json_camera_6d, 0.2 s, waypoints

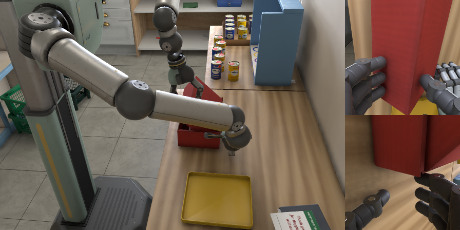R 210 86 1222, 7 11 99, -1 -99 11, 34, tips 0 -27 145, 23 25 147, 0 25 146, -23 25 147. L 60 -52 1220, 28 80 52, 95 -15 -28, 46, tips 0 33 146, 23 -31 146, 0 -31 147, -23 -31 147. Base. Camera 1642, -5 -81 -58
{"right": {"position": [0.210, 0.086, 1.222], "rotation": [-0.997, 0.020, 0.071, -0.012, -0.994, 0.110], "gripper": 0.034, "thumb": [0.000, -0.027, 0.145], "index": [0.023, 0.025, 0.147], "middle": [0.000, 0.025, 0.146], "ring": [-0.023, 0.025, 0.147]}, "left": {"position": [0.060, -0.052, 1.220], "rotation": [0.151, -0.577, 0.803, 0.947, -0.147, -0.284], "gripper": 0.046, "thumb": [0.000, 0.033, 0.146], "index": [0.023, -0.031, 0.146], "middle": [0.000, -0.031, 0.147], "ring": [-0.023, -0.031, 0.147]}, "base": [0.000, 0.000, 0.000]}

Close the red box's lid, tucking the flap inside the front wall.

{"right": {"position": [0.211, 0.086, 1.222], "rotation": [-0.997, 0.019, 0.071, -0.012, -0.994, 0.110], "gripper": 0.033, "thumb": [0.000, -0.026, 0.145], "index": [0.023, 0.025, 0.146], "middle": [0.000, 0.025, 0.146], "ring": [-0.023, 0.025, 0.147]}, "left": {"position": [0.064, -0.040, 1.229], "rotation": [0.152, -0.575, 0.804, 0.921, -0.212, -0.326], "gripper": 0.045, "thumb": [0.000, 0.033, 0.146], "index": [0.023, -0.030, 0.147], "middle": [0.000, -0.031, 0.147], "ring": [-0.023, -0.031, 0.146]}, "base": [0.000, 0.000, 0.000]}
